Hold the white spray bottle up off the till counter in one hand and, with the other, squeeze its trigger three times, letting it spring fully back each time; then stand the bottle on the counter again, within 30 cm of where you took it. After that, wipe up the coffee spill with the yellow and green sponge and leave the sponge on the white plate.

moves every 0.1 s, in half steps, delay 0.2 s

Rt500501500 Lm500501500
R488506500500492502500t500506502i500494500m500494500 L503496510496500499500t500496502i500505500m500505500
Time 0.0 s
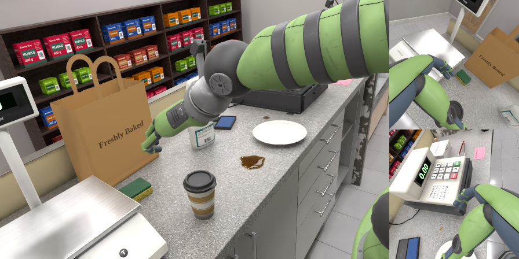C526 R595575520428567517554539575118t515472641i523610644m506610644e700509439 L487569390507566575595473515118t515527641i523390644m506390644e588513300

R466514498500482504500t500509502i500488500m500488500 L505494526487498496500
R441526499501470508500t500509501i500488500m500488500 L508488545477496491500i500505500m500504500
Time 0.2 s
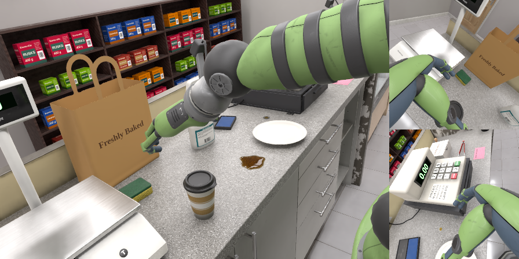C526 R594575520427567517553539576118t515474641i523609644m506609644e700509439 L487569390507566575595473516118t515527641i523391644m506391644e588513300

R423532499501464510500t500506500i500495500m500495500 L510486563470494490500t500496501i500501500m500501500
R415536500502460514500t500504501i500496500m500496500 L514482577467494490500t500499500i500501500m500501500
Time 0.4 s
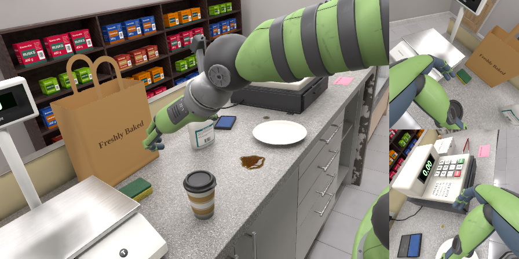C526 R590577520425565511546540580103t515481643i523599644m506600644e698509442 L487569393508570571594472518114t515523642i523395644m506394644e587511305

R409536497504458516500t500502502i500499500m500499500 L517480589467492492500
R407538497506458519500t500508502i500493500m500496500 L518478597467492494500
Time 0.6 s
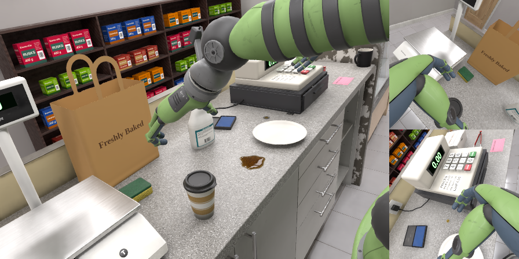C526 R582580519422563502534541585099t515484643i523598644m506598644e694509446 L489568399509577563593471523111t515521643i523395644m506395644e584508311

R405540496509460521500t500501499i500499500m500498500 L521478602469490498500
R413536497509466521500t500501501i500499500m500499500 L520480596476492501500
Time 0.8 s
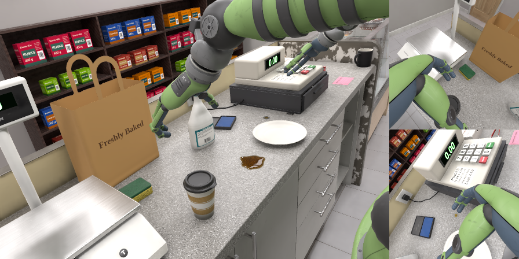C526 R574583519419559492521541589095t515486645i523596644m506597644e689509450 L490566407509583555592471528112t515522643i523396644m506395644e579506317

R427530497510472519500i500502500 L518482582483492506500
R439524496508478517500 L517486568489494507500
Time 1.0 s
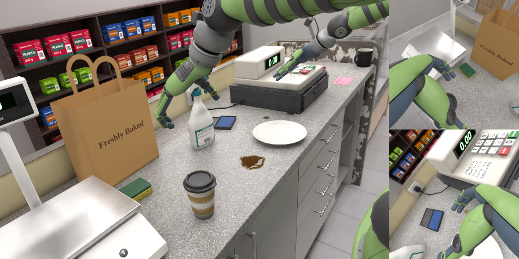C526 R565587518417554484508539592093t515487644i523594644m506595644e683509455 L492565415507587548591474533112t515522642i523396644m506395644e572506321

R441526495508480517500t500500501 L518486564491494507500
R427532495511478521500e457528572 L522484576493492511500
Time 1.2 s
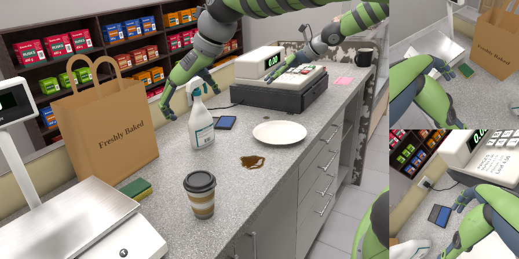C526 R559589518416550480499537593094t515486645i523595644m506595644e679510459 L493564422504590544590478536112t515522642i523396644m506395644e566506324

R411538495513474527500e445538590 L523482590494492517500
R401544494516476532500e429548595 L527482599497490525500
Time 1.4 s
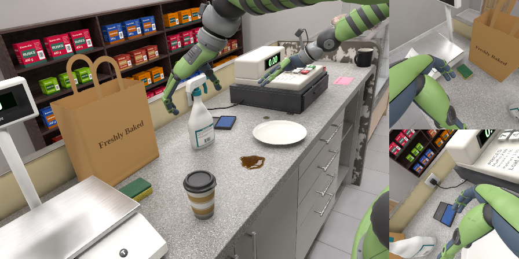C526 R553591517415546475491534594094t515487646i523595644m506596644e675511465 L494563428501591542590481539112t515522642i523396644m506395644e560506327

R394546491518478534500 L527482601501490528500
R392548487519482538500 L528482597506492532500
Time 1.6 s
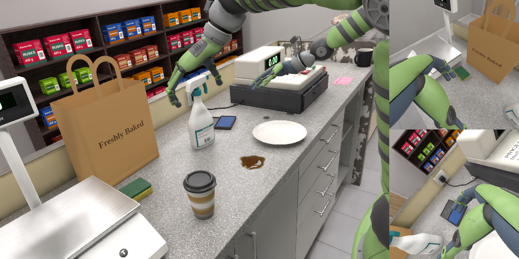C526 R544595517413540470481528594094t515486646i523595644m506596644e670515473 L496561436494591540590488542112t515522642i523396644m506395644e550508331

R390548488519488540500 L528484593508492533500
R388550488519494540500 L527484589510492535500
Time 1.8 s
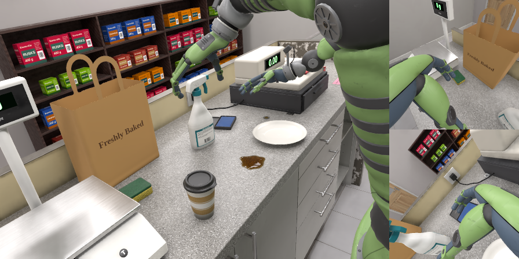C526 R534599516411532467473520594095t515486646i523595644m506596644e662520481 L497560445484590541590495544112t515522642i523396644m506395644e542511338

R389548484519500538500 L527486585512494533500
R400544472514504529500 L524488576512494531500
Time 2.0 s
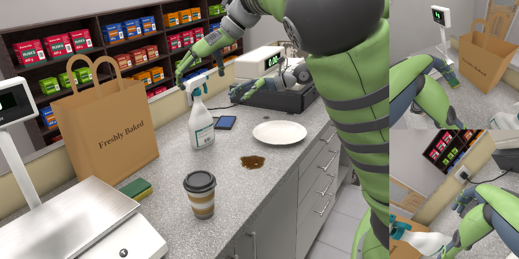C526 R524603515409523466468511594095t515486646i523595644m506596644e652527488 L499558454474587543589504546112t515522642i523396644m506395644e536513345

R417534466508504519500 L520490560511496525500
R448520472505504509500 L513494537506498517500
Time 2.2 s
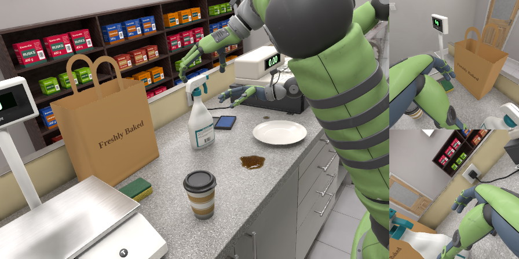C526 R515607513407516467468503595095t515486646i523595644m506596644e641534492 L501557461465582545587510548112t515522642i523396644m506395644e534515352

L508496515
hold
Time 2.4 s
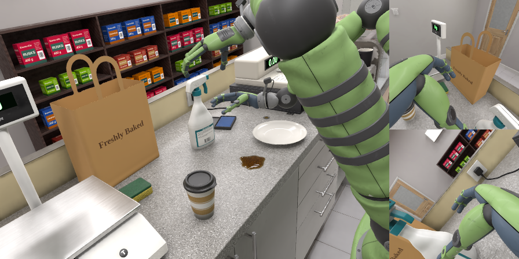C526 R508609510406513469468501595095t515486646i523595644m506596644e635538493 L502556466460579547586514549112t515522642i523396644m506395644e533516357

hold
hold
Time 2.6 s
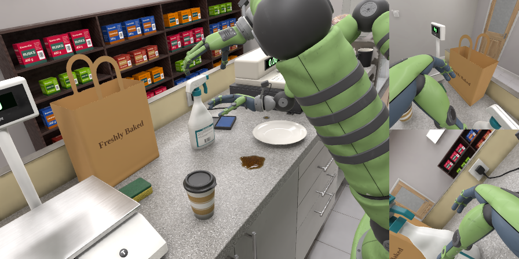C526 R508609510406513469469500595095t515486646i523595644m506596644e634538493 L502556466459578547586515549112t515522642i523396644m506395644e533516358

hold
hold
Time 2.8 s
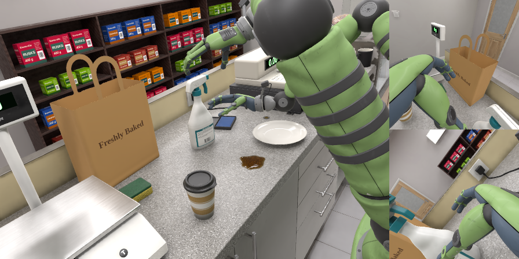C526 R508609510406513469469500595095t515486646i523595644m506596644e634538493 L502556466459578547586515549112t515522642i523396644m506395644e533516358

R502496498 L501496496
hold
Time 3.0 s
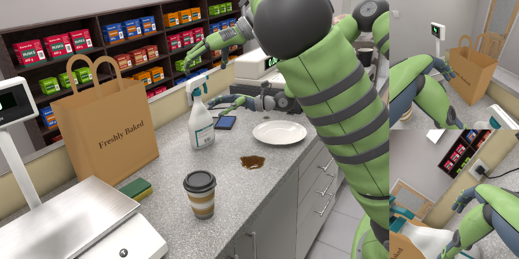C526 R508609510406513469469500595095t515486646i523595644m506596644e634538493 L502556466459578547586515549112t515522642i523396644m506395644e533516358

R501496496
hold
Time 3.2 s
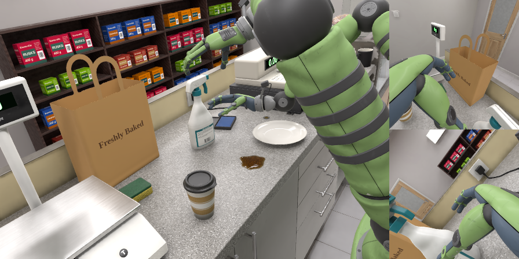C526 R508609510406513469469500595095t515486646i523595644m506596644e634538493 L502556466459578547586515549112t515522642i523396644m506395644e533516357

R502496498
hold
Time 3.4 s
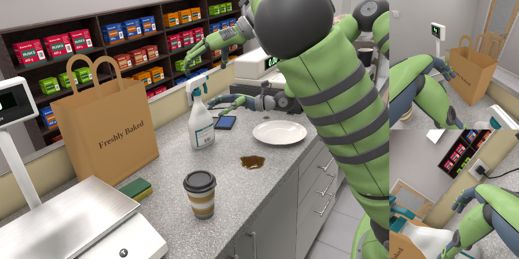C526 R508609510406513469469500595095t515486646i523595644m506596644e634538493 L502556466459578547586515549112t515522642i523396644m506395644e533516357

Rm500499500
R486506488t500505498i500495500m500495500
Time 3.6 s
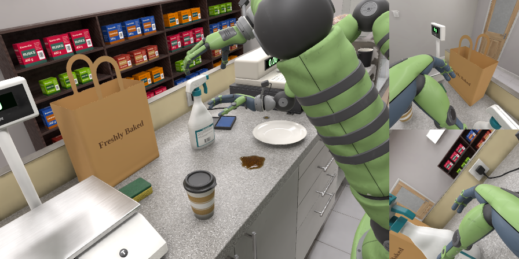C526 R508609510406513469469500595095t515486646i523595644m506596644e634538493 L502556466459578547586515549112t515522642i523396644m506395644e533516357

R462516472500498502500t500510502i500493500m500497500
R440526455t500500499i500498500
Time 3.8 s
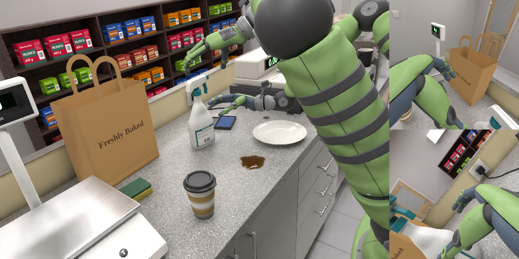C526 R507609509406513469469500595092t515487646i523594644m506594644e634538493 L502556466459578547586515549112t515522642i523396644m506395644e533516357

R427532447498498502500t500499497i500496500m500495500e426536489
R431528446t500500496
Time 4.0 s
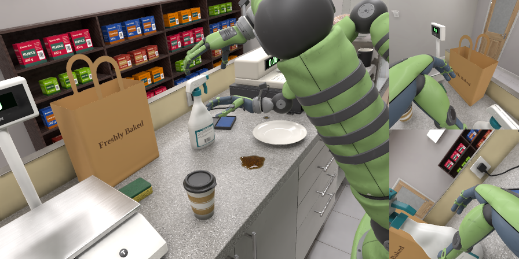C526 R502611506406512469468500595085t515492647i523590644m506592644e629541493 L502556466459578547586515549112t515522642i523396644m506395644e533516357

R442522455500498500500i500497500m500496500
R464514470t500504500
